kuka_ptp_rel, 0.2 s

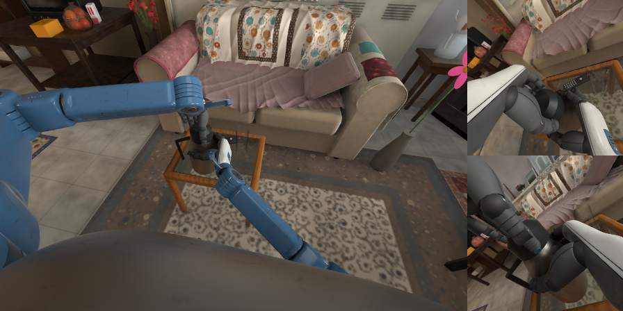R joints 19 3 -56 98 -26 -40 123, 672 289 144, 33 89 -30, 94 -34 0, 111, tips 23 4 176, 31 131 178, 6 141 178, -17 142 173, -39 136 152. L joints 76 56 -83 124 43 -92 93, 673 272 233, 0 0 -100, -90 -43 0, 83, tips 21 -13 177, 30 -117 178, 6 -118 178, -18 -112 172, -39 -127 155. Torso joints 100. Camera 131 19 765, 63 14 -76, 22 -98 0

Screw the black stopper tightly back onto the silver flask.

R: GRIP(96.0)
R: SET_little({little_x 0.0, little_y 1.7, little_z -1.1})
L: PTP_REL {A1 -0.03, A2 0.27, A3 0.08, A4 -0.19, A5 0.03, A6 0.32, A7 -0.35}
L: GRIP(68.4)
